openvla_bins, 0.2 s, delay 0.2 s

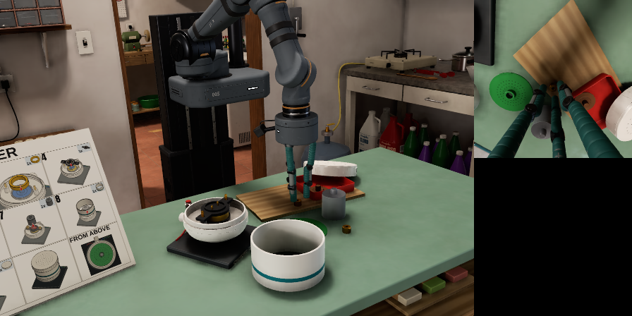R 150 86 1100, 6 94 33, -45 -27 85, 28. Camera 499, -6 -94 -33

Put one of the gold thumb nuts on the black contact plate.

128 129 129 128 127 128 18
